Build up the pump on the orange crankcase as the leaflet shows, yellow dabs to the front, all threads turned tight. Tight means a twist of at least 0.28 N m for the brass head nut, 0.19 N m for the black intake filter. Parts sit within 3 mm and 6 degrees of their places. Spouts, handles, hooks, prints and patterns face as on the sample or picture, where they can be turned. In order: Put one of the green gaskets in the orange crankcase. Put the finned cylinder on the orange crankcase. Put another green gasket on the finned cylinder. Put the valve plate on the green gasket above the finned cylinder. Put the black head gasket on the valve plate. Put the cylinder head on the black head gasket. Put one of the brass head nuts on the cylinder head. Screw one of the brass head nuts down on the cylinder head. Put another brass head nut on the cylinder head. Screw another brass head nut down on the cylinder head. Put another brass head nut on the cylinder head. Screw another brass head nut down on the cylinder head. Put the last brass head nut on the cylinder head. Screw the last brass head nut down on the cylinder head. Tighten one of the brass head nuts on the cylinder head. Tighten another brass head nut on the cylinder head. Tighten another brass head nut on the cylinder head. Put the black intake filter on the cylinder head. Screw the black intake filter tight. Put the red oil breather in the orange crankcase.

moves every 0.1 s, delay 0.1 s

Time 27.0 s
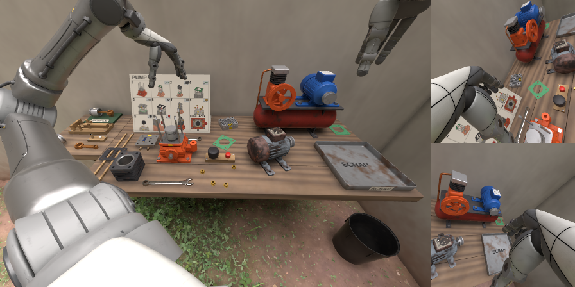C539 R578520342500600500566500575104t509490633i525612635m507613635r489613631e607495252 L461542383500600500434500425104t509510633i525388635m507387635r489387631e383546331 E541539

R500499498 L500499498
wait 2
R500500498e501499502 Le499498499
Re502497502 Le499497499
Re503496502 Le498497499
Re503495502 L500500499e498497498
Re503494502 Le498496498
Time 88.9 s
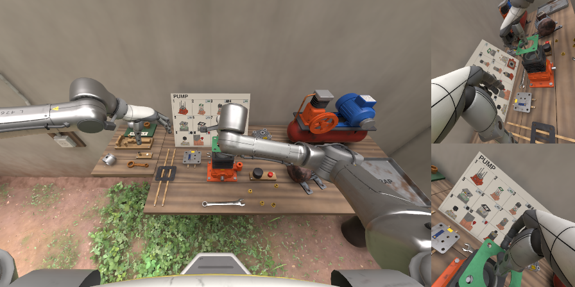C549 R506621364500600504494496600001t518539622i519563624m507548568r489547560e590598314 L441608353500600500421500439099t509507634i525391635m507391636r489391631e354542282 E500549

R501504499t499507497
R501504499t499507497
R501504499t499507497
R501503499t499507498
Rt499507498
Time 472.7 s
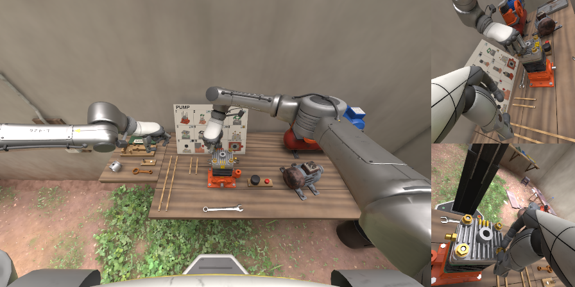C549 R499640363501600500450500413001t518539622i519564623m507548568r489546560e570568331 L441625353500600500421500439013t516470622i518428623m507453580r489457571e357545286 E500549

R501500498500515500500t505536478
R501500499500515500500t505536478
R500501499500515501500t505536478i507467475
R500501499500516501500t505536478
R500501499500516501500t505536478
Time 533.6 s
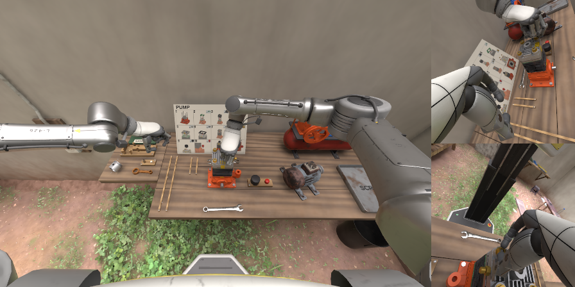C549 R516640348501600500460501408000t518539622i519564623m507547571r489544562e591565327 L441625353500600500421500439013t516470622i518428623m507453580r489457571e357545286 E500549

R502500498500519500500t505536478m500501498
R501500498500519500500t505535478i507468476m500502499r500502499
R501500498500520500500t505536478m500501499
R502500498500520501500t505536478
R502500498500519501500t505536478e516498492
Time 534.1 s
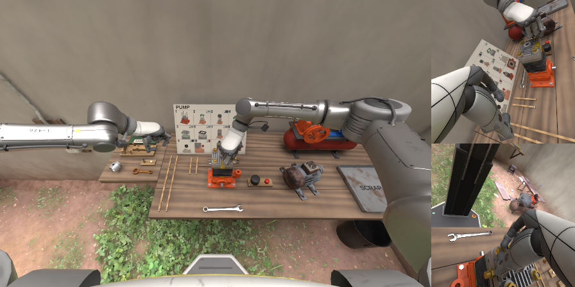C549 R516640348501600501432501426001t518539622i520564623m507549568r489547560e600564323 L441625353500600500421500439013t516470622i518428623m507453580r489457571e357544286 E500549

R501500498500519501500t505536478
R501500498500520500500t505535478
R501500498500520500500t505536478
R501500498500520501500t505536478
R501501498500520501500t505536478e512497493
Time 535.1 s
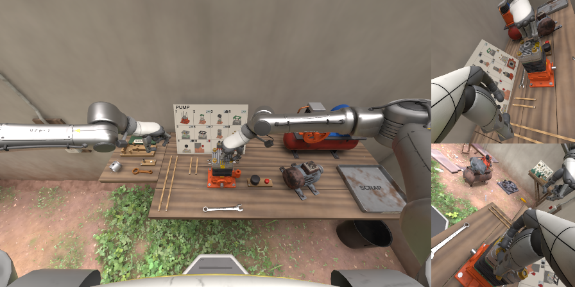C549 R516640348501600500401501484001t518539622i520564623m507549568r489547560e613561316 L441625353500600500421500439013t516470622i518428623m507453580r489457571e356545286 E500549

R501501499500521501500t505536478
R501501499501520500500t505536478
R500501500501520500500t505536478
R500501500500521500500t505536478
R501501501500520501500t505536478e506520490
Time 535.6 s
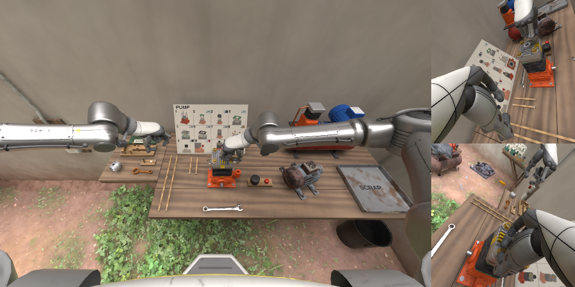C549 R516640348501600501401501517002t518538623i520565623m507549568r489547560e618565312 L441625354500600500421500439013t516470622i518428623m507453580r489457571e356545286 E500549

R501501501500513501500t505536477
Rt505536477
Rt505536477
Rt505536477
Rt504528484i505474483
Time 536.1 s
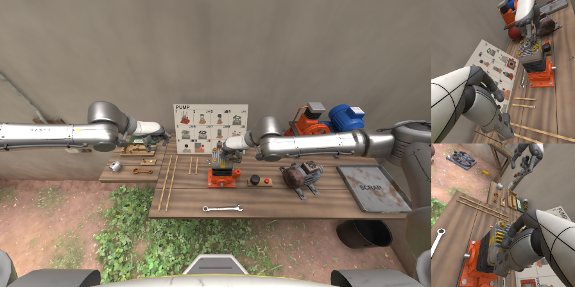C549 R516640348500600500406500534001t518539623i519564623m507549568r489547560e620570309 L441625354500600500421500439013t516470622i518428623m507453580r489457571e357544287 E500549

Rt501510496i501490496
Rt500499500i500501500
hold
R502500503501499500500t500499500i500502500
R501497501501496500500t500499500i500502500
R501495500500491500500t500497500i500503500
R500496499500478499500t499493499i499506500m500499504r500499503
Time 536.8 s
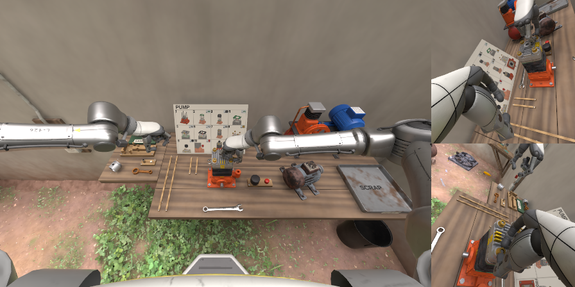C549 R516640348500600501405500531005t517537623i519566623m507549568r489547560e620569308 L441625354500600500421500439013t516470622i518428623m507453580r489457571e356544286 E500549

R500499499500465499500t499494499i499504500m500499506r500499505
R500500500500458499500t500497499i499501500m500500506r500499506e474479523
R499500500500454500500m500500507r500499506e474508517
R498500497499450500500t500501500m500500506r500499505
R499500497498447500500m500499505r500498504
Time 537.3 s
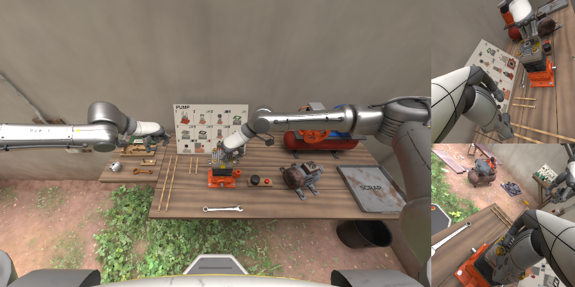C549 R517640349500600502406501467011t517531622i518570623m507548576r489545568e612559317 L441625353500600500421500439013t516470622i518428623m507453580r489457571e357544286 E500549

R499499497499453500500
R499499498499472500500
hold
R501499498
hold
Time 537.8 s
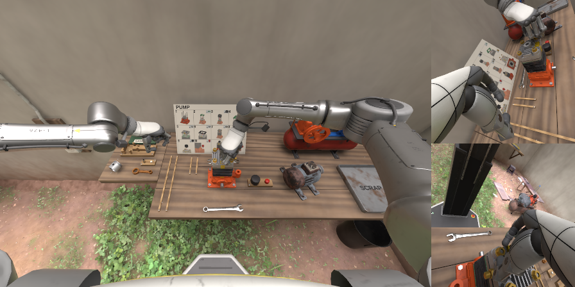C549 R516640348500600501435500424011t517532622i518570623m507547580r489543571e600564323 L441625353500600500421500439013t516470622i518428623m507453580r489457571e357544286 E500549

hold
R501500499500492499500
R500500499500485500500t501504500i500496500e483499508
R500499499500483500500
R500499499500483500500t501504500i500496500
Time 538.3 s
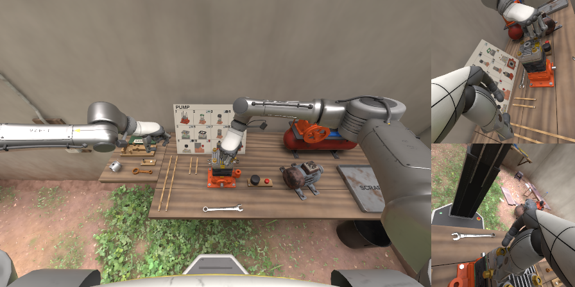C549 R516640348500600500445500416008t517533622i518568623m507547580r489543571e596564325 L441625353500600500421500439013t516470622i518428623m507453580r489457571e356544286 E500549

R501500498500482499500t501504500i501496500
R501500498500482499500t501504500i501496500
R501500499500483500500t500499500i500496500
R501500499500483500500t501506498i501494497
R501500499500482499500t502521491i504481489m500500497r500500498
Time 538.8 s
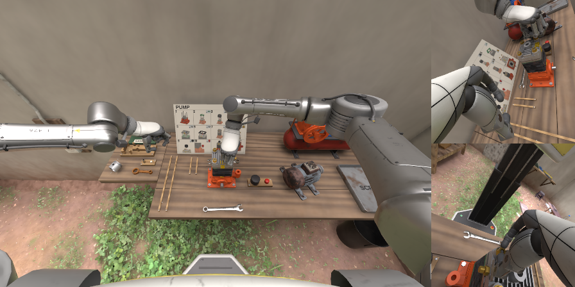C549 R516640348500600500473500404003t517536622i519564624m507547580r489543571e589564328 L441625353500600500421500439013t516470622i518428623m507453580r489457571e357544286 E500549

R501500499500483499500t504533483i507471479r500500497
R501500499500490500500t505535480i508469476m500500496r500500497
Rt505536480i508468476m500500497r500500497
Rt505535480m500500497r500500497
R500500498500501500500t505535480m500500497r500500497
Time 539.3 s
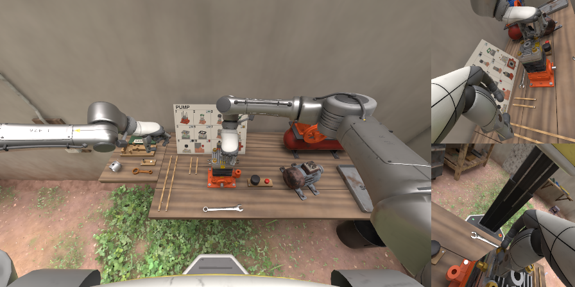C549 R516640348500600500491500400000t518539622i519564623m507547575r489543567e584565329 L441625353500600500421500439013t516470622i518428623m507453580r489457571e357544286 E500549

R500500498500505500500t504535480i508467475m500500497r500501497e500499500
R500500498500510500500t504535480m500500497r500501497e504499499
R501500498500515500500t505535480m500500497r500501497
R501500498500518500500t504535479m500500497
R501501498500520500500t504535479m500501498r500501498
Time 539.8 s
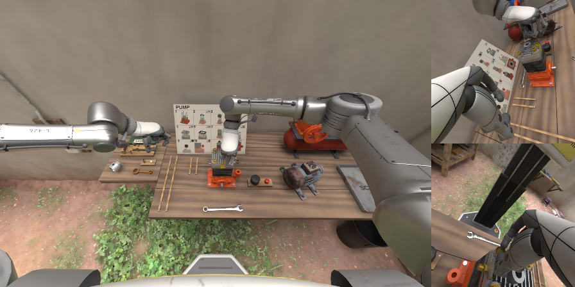C549 R516640348501600500476500403000t518539622i519564623m507547570r489545562e586564329 L441625353500600500421500439013t516470622i518428623m507453580r489457571e357544286 E500549

R501501498500521501500t504535479m500501498
R501501498500521501500t504535479m500501499r499502499
R502501498500521500500t505535479e517499493
R502501498500521500500t505535479
R503501497500522500500t505536479i507467476
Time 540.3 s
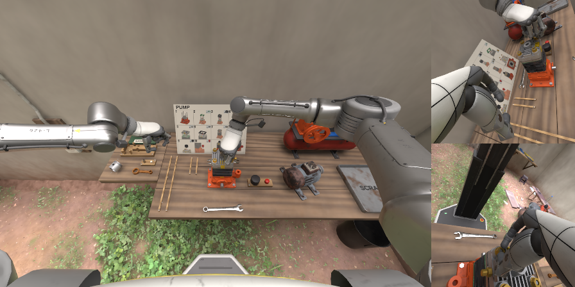C549 R516640348501600500445501416001t518538623i519564623m507548568r489547560e594564325 L441626353500600500421500439013t516470622i518428623m507453580r489457571e357545286 E500549

R503501497500522501500t505536478
R503502497500521501500t505536478i507468477
R504502496500521500500t505536478
R504502495500521500500t505536478e516497492
R504502494499521500500t505535477e516495492
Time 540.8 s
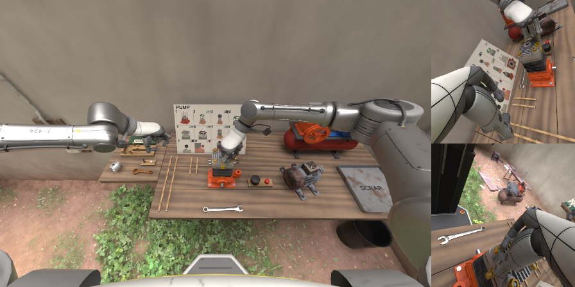C549 R516640349501600501419501441000t518539623i519563622m507548568r488547560e603564321 L441626353500600500421500439013t516470622i518428623m507453580r489457571e357545285 E500549

R504502494499521501500t505536478
R504502494499521501500t505536478
R503502494500521500500t505536478
R503502494500521500500t505535477
R502503494500519500500t505535478
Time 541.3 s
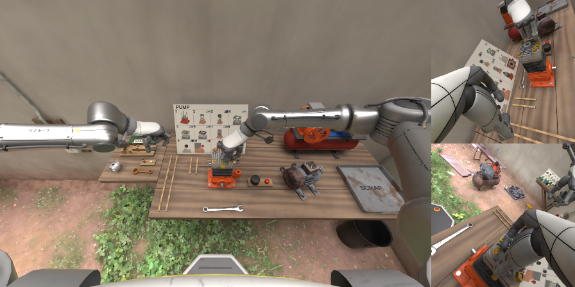C549 R516640349501600501404501473000t518539623i519563623m507548568r488547560e611560317 L441625353500600500421500439013t516470622i518428623m507453580r489457571e356544285 E500549

R502503495499513501500t505535478
Rt505536478
Rt505536478
Rt505536478
Rt504528484i505475484
Rt501510496i501491496
Rt500499500i500501500
hold
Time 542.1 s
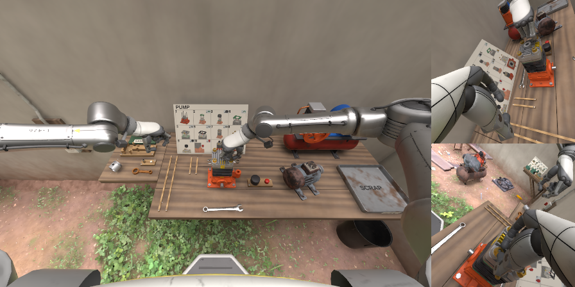C549 R516640349500600501401500487001t518538623i519562623m507548568r488547560e614560315 L441625353500600500421500439013t516470622i518428623m507453580r489457571e357544285 E500549

R502503495500500500500t500499500i500502500
R502500497500497500500
R501498499500491500500t500498500i500503500
R500499500500476499500t499494499i499506500m500499504r500499503
R500500499500464500500i499506501m500499507r501497506
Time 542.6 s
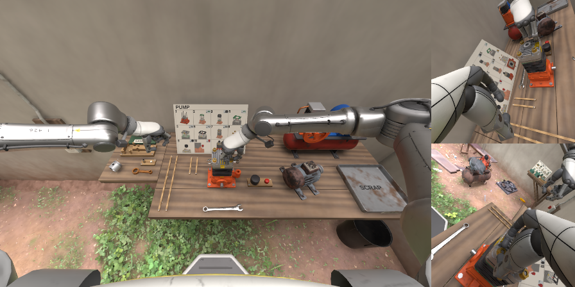C549 R517640348500600501402501478005t517535623i519566623m507548568r488547560e613560316 L441625354500600500421500439013t516470622i518428623m507453580r489457571e356544286 E500549

R499499499499471501500t499497500m500498508r501497507
Ri500500501m499500507r500498507
Rm499500505
Rr500500503
R501499498
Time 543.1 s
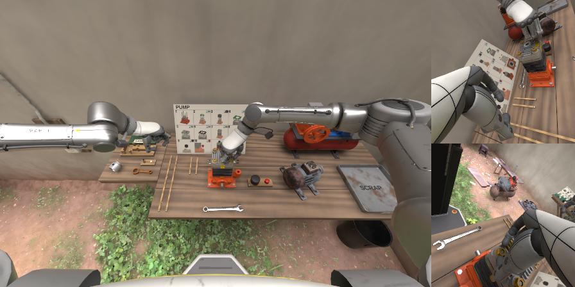C549 R516640348500600500414500448011t516531623i518570624m506547579r489543570e606563320 L441625353500600500421500439013t516470622i518428623m507453580r489457571e357544286 E500549

hold
R500500500501504500500t501504500i500496500m500501501r500500501
R501500500501511500500t501506500i500494500e506496497
R501500499500512500500t501506500
R501499498500508500500t501506500i501494500
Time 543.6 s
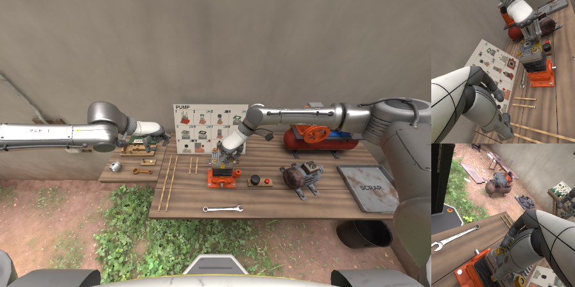C549 R516641348500600500410500457005t517535623i518566624m506547580r489543571e608562319 L441625353500600500421500439013t516470622i518428623m507453580r489457571e357545286 E500549

R501500498t501503500i501494500
R501500499500501500500t500502499i500498499
R501500499500503500500t502516493i503486491m500500498r500500498
R501500499500507500500t504529485i506474481m500500496r500500497
R501499498501510500500t505538478i507467474r500500497
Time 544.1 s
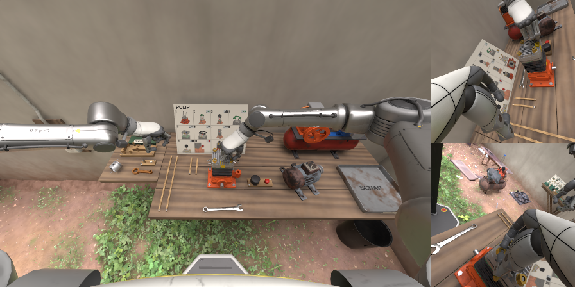C549 R516641348500600500407501463001t518538622i520563623m507547579r489543570e609561318 L441625353500600500421500439013t516470622i518428623m507453580r489457571e357545286 E500549

R501499498500512500500t505537479m500500497r500500497
R501499498500513500500t505537479i507468476m500500497r500500497
R501499498500513501500t505536478i507467475m500500497r500500497
R501500498501513501500t505536478m500500497r500500497
R501500498501513500500t505536479m500500497r500501497e505497497
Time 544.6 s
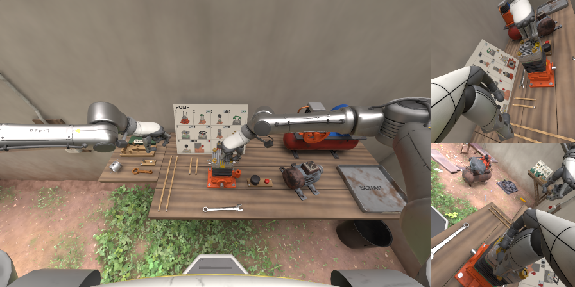C549 R516640348500600500401500483001t518539622i520564624m507547573r489543566e612560316 L441625353500600500421500439013t516470622i518428623m507453580r489457571e356545286 E500549

R500500498500513500500t505536478m500500497r500501497
R500500499500514500500t505536478m500500497r500501497
R500500499500511501500t505536478m500501497r500501498
Rt505536478i507466474
Rt505536479r500502499
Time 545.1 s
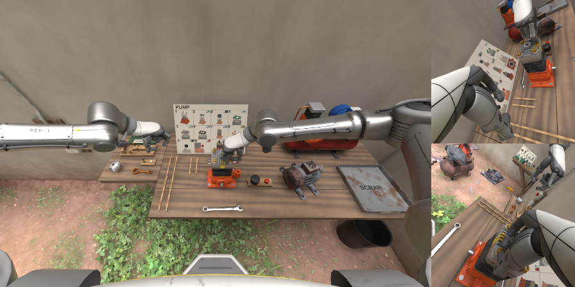C549 R516640348500600500400500502001t518539622i520564624m507548569r489545561e615559314 L441625354500600500421500439013t516470622i518428623m507453580r489457571e356544286 E500549

R500500500500502500500t505536478
Rt505536478
Rt505536478
Rt505536478
Rt503520491i503480489
Rt500499500i500499500
R500501500501500500500i500501500
